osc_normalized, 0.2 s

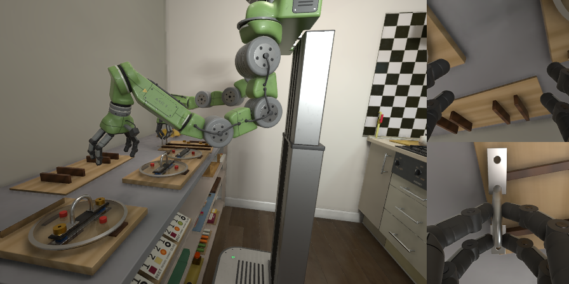R 664 -348 72, 0 0 -100, -100 4 0, 4, tips 19 -10 146, 18 10 146, -18 9 146, -18 -11 146. L 518 336 151, 32 -13 -94, 39 92 0, 96, tips 18 56 146, 18 -56 146, -18 -55 147, -18 56 147. Base. Camera 71 898 344, 20 -96 -22, -98 -21 3

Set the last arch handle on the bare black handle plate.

[-0.025, 0.027, 0.097, 0.000, 0.000, 0.000, 1.00, 0.000, 0.000, 0.000, 0.000, 0.000, 0.000, 0.000, 0.000, 0.000, 0.000, 0.000, 0.000, 0.000, 0.000, 0.000, 0.000, 0.000, 0.000, -0.52, 0.000, 0.000, 0.000, 0.000, 0.000, 0.000, 0.000, 0.000, 0.000, 0.000, 0.000, 0.000, 0.000, 0.000, 0.000]
